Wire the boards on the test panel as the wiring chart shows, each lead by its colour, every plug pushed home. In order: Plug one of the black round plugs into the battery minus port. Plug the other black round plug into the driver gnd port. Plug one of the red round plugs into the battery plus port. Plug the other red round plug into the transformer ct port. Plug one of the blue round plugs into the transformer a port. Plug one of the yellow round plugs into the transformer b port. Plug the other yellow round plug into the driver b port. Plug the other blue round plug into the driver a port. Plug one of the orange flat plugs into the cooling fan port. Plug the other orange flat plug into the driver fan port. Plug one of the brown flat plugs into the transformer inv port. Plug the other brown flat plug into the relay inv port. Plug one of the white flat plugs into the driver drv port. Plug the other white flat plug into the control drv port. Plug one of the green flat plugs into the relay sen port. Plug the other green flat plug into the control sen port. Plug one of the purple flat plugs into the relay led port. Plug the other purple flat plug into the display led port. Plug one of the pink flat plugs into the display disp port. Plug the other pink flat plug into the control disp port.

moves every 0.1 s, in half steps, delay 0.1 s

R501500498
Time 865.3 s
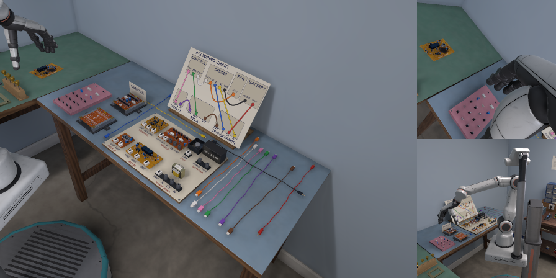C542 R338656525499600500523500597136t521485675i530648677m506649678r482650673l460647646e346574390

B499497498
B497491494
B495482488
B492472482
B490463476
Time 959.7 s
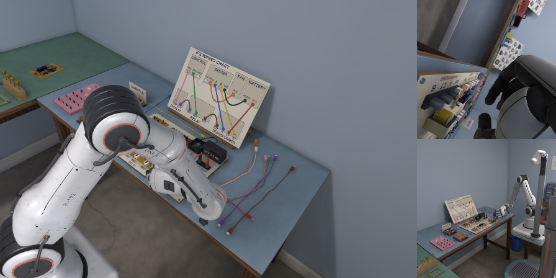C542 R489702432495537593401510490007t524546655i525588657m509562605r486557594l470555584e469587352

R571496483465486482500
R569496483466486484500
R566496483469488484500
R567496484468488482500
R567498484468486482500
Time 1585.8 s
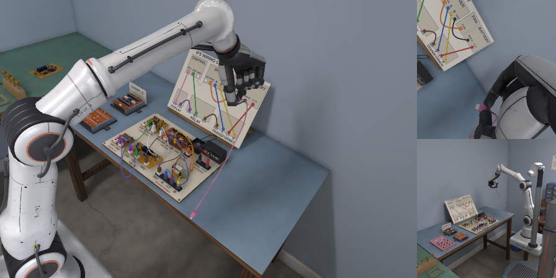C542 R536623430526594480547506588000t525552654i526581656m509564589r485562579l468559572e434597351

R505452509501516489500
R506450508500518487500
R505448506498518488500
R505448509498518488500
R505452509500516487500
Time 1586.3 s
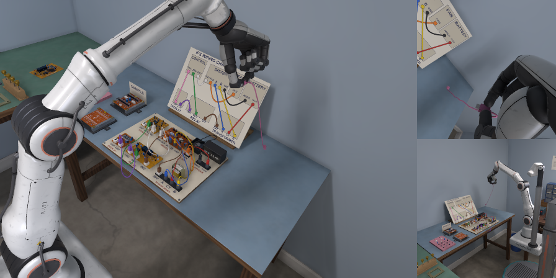C542 R538609432531592475561501579000t525552654i526581656m509564589r485562579l468559572e437599357

R502470506499510493500
R500488500
hold
Rt502508497i502491496
Rt501504498i501494497
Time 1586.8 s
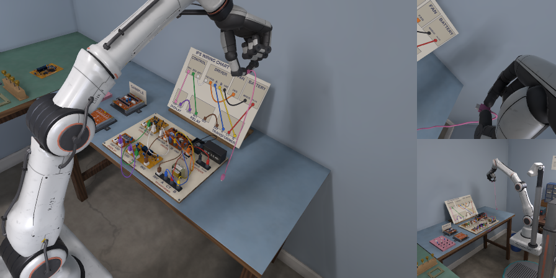C542 R539603434534590472567498574000t525552654i526581656m509564589r485562579l468559572e439601362

hold
Rt501505498
hold
hold
hold
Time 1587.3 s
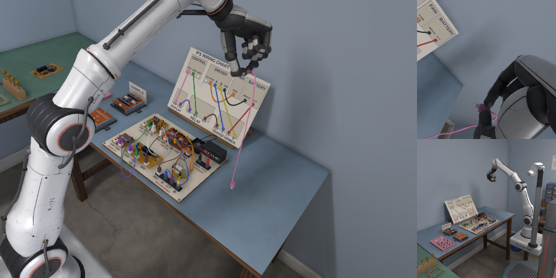C542 R539603433534590472567498574000t525551654i526580656m509564589r485562579l468559572e439601362

hold
hold
hold
hold
hold
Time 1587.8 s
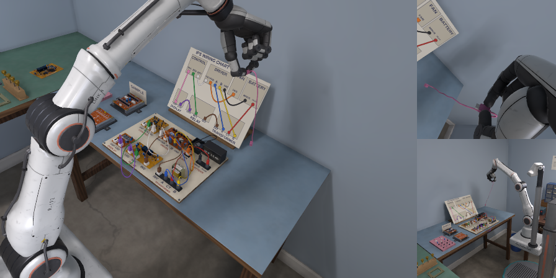C542 R539603433534590472567498574000t525551654i526580656m509564589r485562579l468559572e439601362

hold
hold
hold
hold
hold
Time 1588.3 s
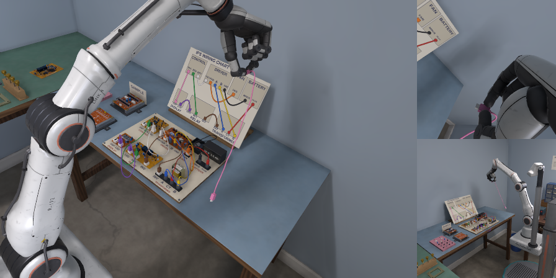C542 R539603433534590472567498574000t526551654i526580656m509564589r485562579l468559572e439601362

hold
hold
hold
hold
hold
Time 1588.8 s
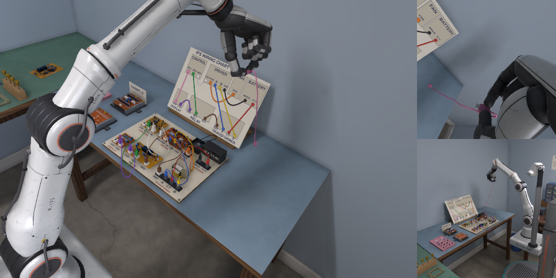C542 R539603433534590472567498574000t526551654i526580656m509564589r485562579l468559572e439601362

hold
hold
hold
hold
hold
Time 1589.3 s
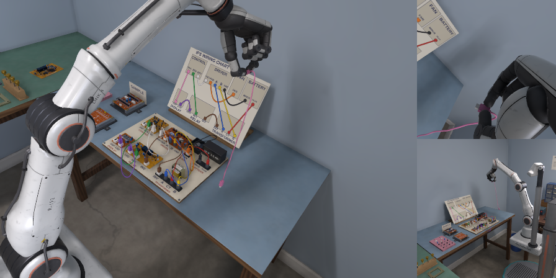C542 R539603433534590472567498574000t526551654i526580656m509564589r485562579l468559572e439601362

hold
hold
hold
hold
hold
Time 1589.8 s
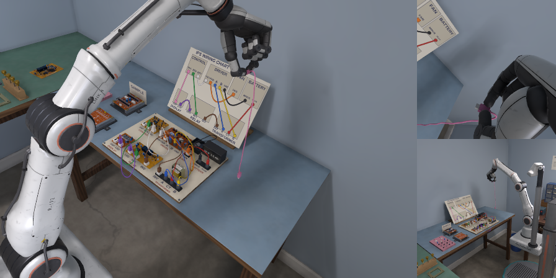C542 R539603433534590472567498574000t526551654i526580656m509564589r485562579l468559572e439601362

hold
hold
R475496476500508500500
R450494451502516499500
R429490434503520500500t501506498
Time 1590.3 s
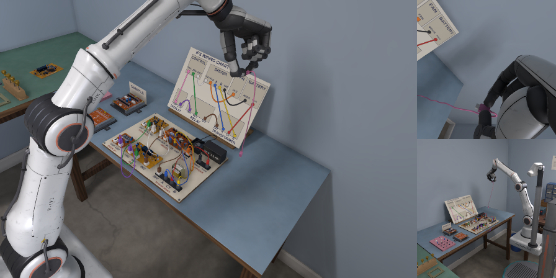C542 R538603432533590471569499573000t526551654i526580656m509564589r485562579l468559572e438600360

R422492429501522502500t501507497i501493496l501500501
R421494428501524502500t501509497i502491496
R422494429501524502500t501510496i502490495
R421494425501524504500t501511495i502489494
R421494428501524504500t501512494i502488493
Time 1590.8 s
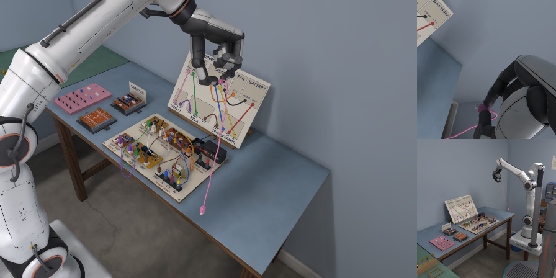C542 R517602413527590467582496557000t526552654i526580656m509564589r485562580l469559572e419594341

R421494428500526503500
R422494429498524504500
R417494433499524506500
R412496445499524506500
R403500473502512506500
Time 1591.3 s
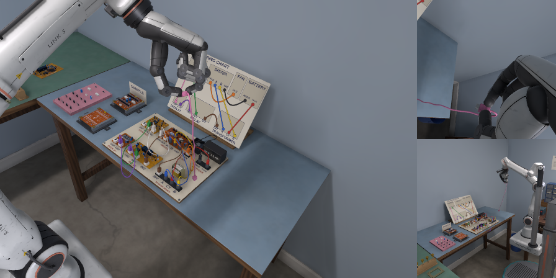C542 R495601394519592465592496538000t525552654i526580656m509564589r485562580l469559572e408595325

R399504502503500507500
R403508530503492507500
R406512553505486509500
R410512563506482511500
R414512562506482511500
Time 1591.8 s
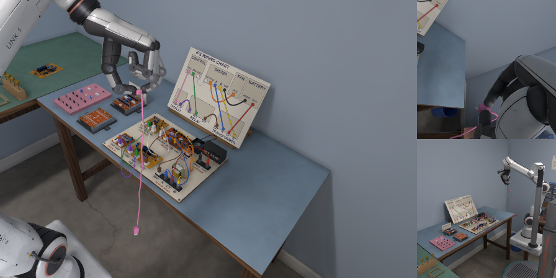C542 R469602396516594469592497538000t525552654i526580656m509564589r485562580l469559572e410597314

R412512563508482509500
R411512565508482509500
R411512562508484509500
R413512561509484511500
R411512562510482510500
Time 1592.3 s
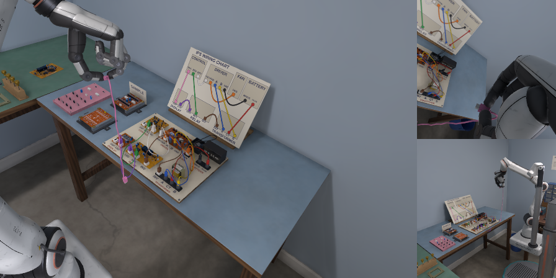C542 R445606413516596477585499553000t525552654i526580656m509564589r485562580l469559572e416596318

R411510562510482510500
R410512563509482508500
R412514563509482508500
R414526562510482510500
R423538557508482509500
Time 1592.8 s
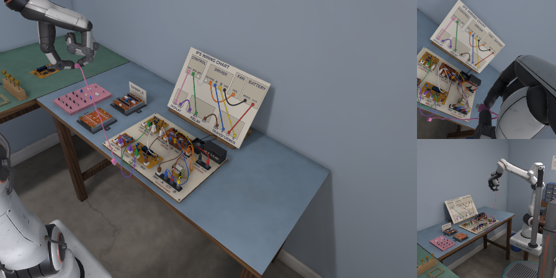C542 R422609431514598487575498566000t525552654i526580656m509564589r485562580l469559572e418594327

R438562550500488500500
R453586543490494490500
R469600535486498486500
R483604527485498484500
R488608520485498484500
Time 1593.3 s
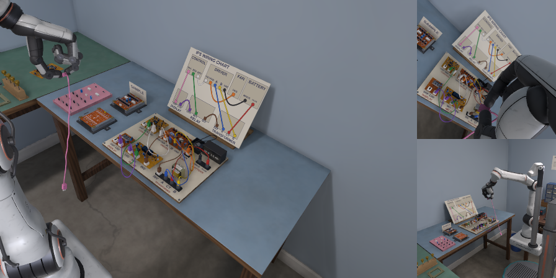C542 R407628443520597483569498572000t525552654i526580656m509564589r485562580l469559572e415594336

R491608520485498484500
R493608523483500483500
R497606525483500483500
R505606525483498483500t502510495i502489494
R511608527483498483500t502511495
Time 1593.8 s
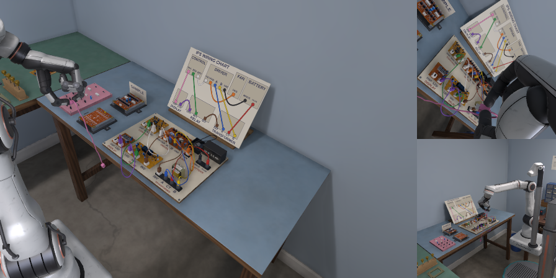C542 R405657449535588468569499573000t525552654i526580656m509564589r485562580l469559572e409595350

R518604529485498481500t502512495i503488493
R524600532486498483500
R530598537486498483500
R537592545485498481500
R543580553485498481500
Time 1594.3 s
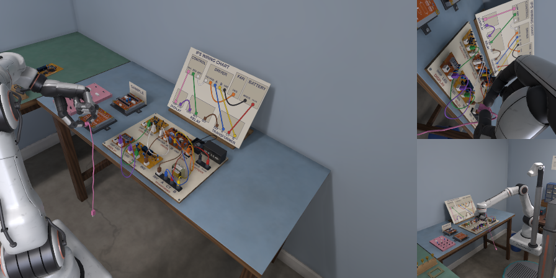C542 R411685457550574455568499574000t526552654i527580656m509564589r485562580l469559572e400601370

R548574562485498484500
R553570568485498484500
R554564567486498483500
R542560551491498486500
R528554534497498493500
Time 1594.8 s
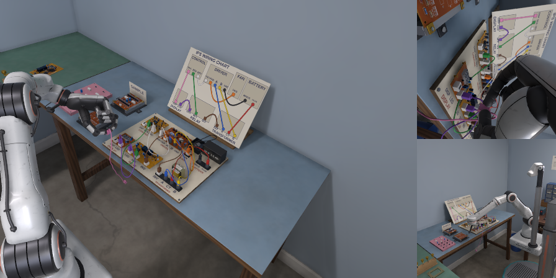C542 R425705474561556444567500574000t526552654i527580656m509564589r485562580l469559572e396618395

R513530516
R505508503502498499500
hold
Rt501508497i500491495r500500499
Rt501504498i500494497l500500499
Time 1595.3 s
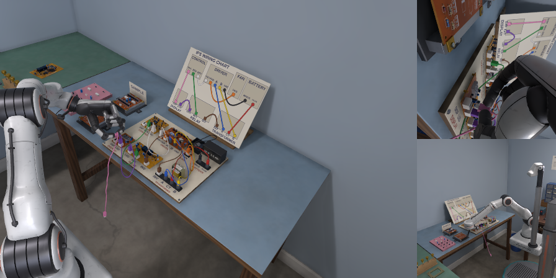C542 R429712478564553443567499574000t526552654i527580656m509564589r485562580l469559572e395625401

Ri500494497
Rl501500500
hold
hold
hold
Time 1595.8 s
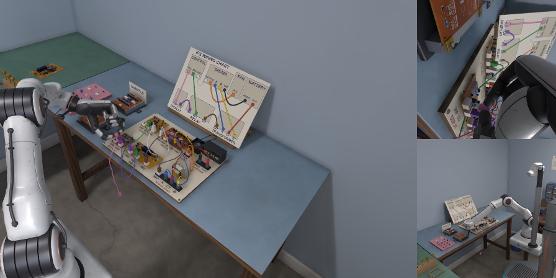C542 R429712478564553444567499574000t526551654i526580656m509564589r485561579l469559572e395625401

hold
hold
hold
hold
hold
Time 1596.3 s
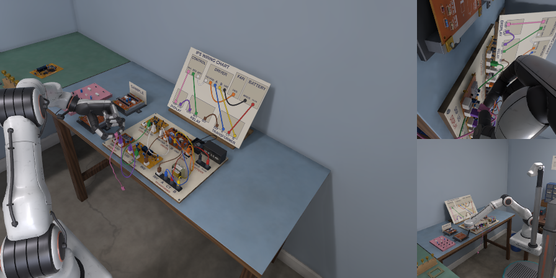C542 R429712478564553444567499574000t526551654i526580656m509564589r485561579l469560572e395625401

hold
hold
hold
hold
hold
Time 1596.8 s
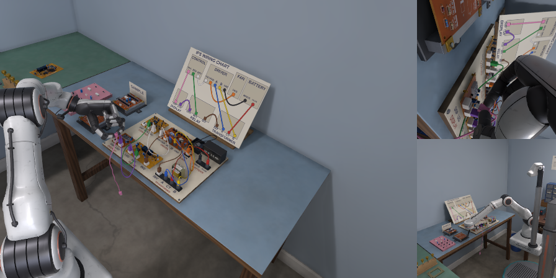C542 R429712478564553444567499574000t526551654i526580656m509564589r485561579l469560572e395625401

hold
hold
hold
hold
hold
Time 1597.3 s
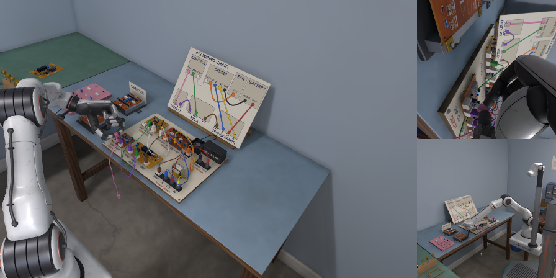C542 R429712478564553444567499574000t526551654i526580656m509564589r485561579l469560572e395625401

hold
hold
hold
hold
hold
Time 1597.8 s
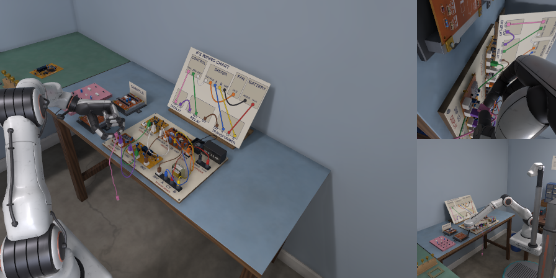C542 R429712478564553444567499574000t526551654i526580656m509564589r485561579l469560572e395625401

hold
hold
hold
hold
hold
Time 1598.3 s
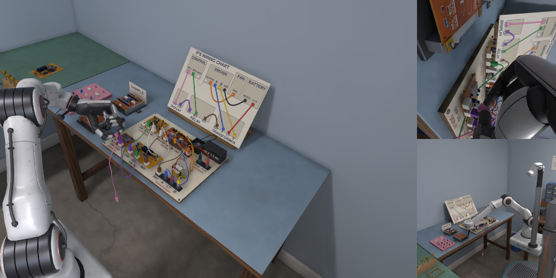C542 R429712478564553444567499574000t526551654i526580656m509564589r485561579l469560572e395625401

hold
hold
hold
hold
hold
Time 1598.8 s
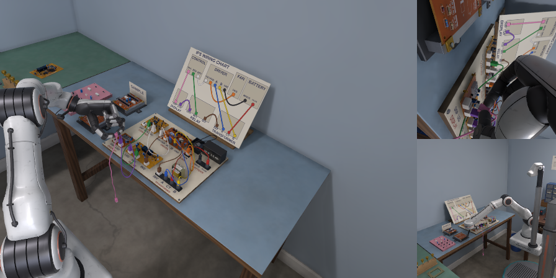C542 R429712478564553444567499574000t526551654i526580656m509564589r485561579l469560572e395625401

hold
Rt500505498
hold
hold
hold
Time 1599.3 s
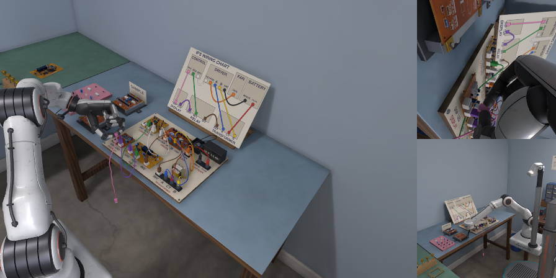C542 R429712478564553444567499574000t526551654i526580656m509564589r485561579l469560572e395625401

hold
hold
R497500497500498500500
R494504499498496501500
R494506499498496501500
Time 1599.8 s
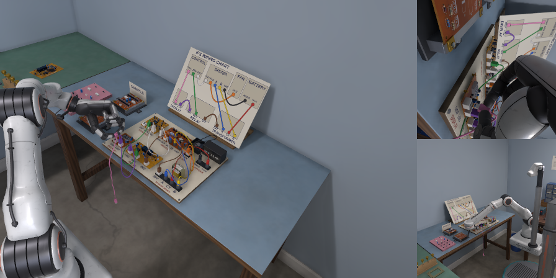C542 R428713478564553444566499575000t526551654i526580656m509564589r485561579l469560572e395625401

R497506500498498501500
R500504497
hold
R500498497501498502500
hold
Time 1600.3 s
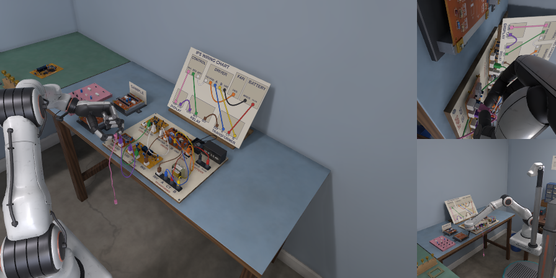C542 R428714479565553445565501576000t526551654i526580656m509564589r485561579l469560572e395625401

hold
hold
R502500499
R502504499
R502504499
R500504497
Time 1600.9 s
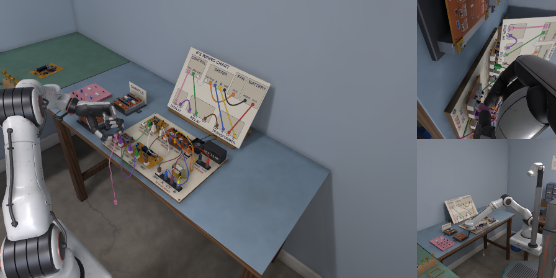C542 R428715479565553445564501577000t526551654i526580656m509564589r485561579l469560572e395625401

hold
Rt500506498
Rt500507497i501493496
Rt501509497i502491496
Rt501511496i502489495
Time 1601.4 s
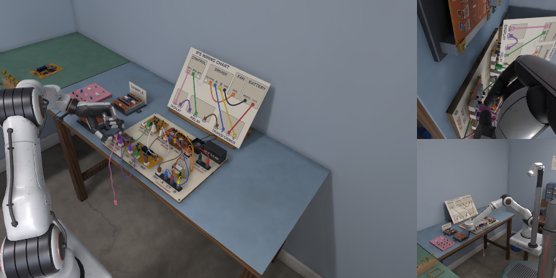C542 R428715479565553445564501577000t525551654i526580656m509564589r485561579l469560572e395625401

Rt502512495i502488494
R502498496i502487493
R502498496497500497500
R500498497496500495500t501510495i502489494
R499500498497500493500t501506497i502493496
